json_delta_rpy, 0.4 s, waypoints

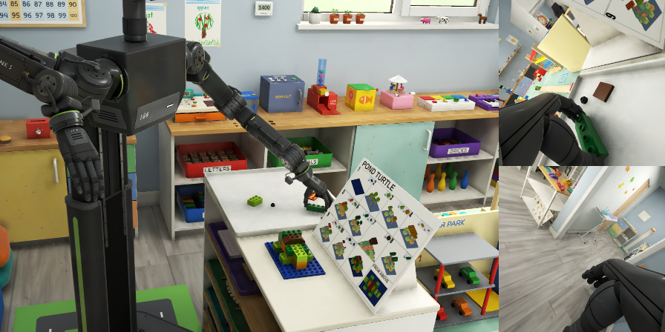R 277 -441 421, -1 0 -100, 92 -39 -1, 81, tips 13 -10 103, 18 89 104, 3 90 105, -11 90 102, -24 88 86. L 454 464 24, -2 14 -99, -98 -20 0, 57, tips 13 -5 105, 20 -75 106, 5 -75 105, -8 -34 53, -18 -33 48. Base. Camera 1008 -1177 910, -41 82 -40, 88 47 5

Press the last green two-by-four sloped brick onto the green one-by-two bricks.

{"right": {"thumb": {"thumb_x": -0.1, "thumb_y": 0.1, "thumb_z": 0.0}}, "left": {"position": {"x": 0.0, "y": 0.2, "z": 32.9}, "grip": 0.52, "thumb": {"thumb_x": 2.1, "thumb_y": -35.7, "thumb_z": -7.1}, "index": {"index_x": -1.1, "index_y": 19.3, "index_z": -2.0}, "middle": {"middle_x": -0.7, "middle_y": 19.4, "middle_z": -4.0}, "ring": {"ring_x": 0.0, "ring_y": 0.0, "ring_z": -2.7}, "little": {"little_x": 0.8, "little_y": 0.1, "little_z": -2.8}}}
